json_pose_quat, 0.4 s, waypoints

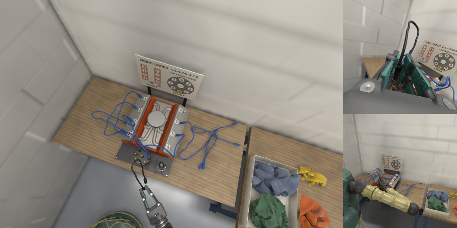R 510 -292 391, 81 58 2, 59 -81 0, 15. Base. Camera 527 -365 1303, 40 -3 -91, 7 -100 6
{"arm": {"position": [0.510, -0.292, 0.391], "rotation": [0.221, -0.667, -0.214, -0.679], "gripper": 0.015}, "base": [0.000, 0.000, 0.000]}

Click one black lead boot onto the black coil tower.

{"arm": {"rotation": [0.221, -0.666, -0.214, -0.679], "gripper": 0.008}}
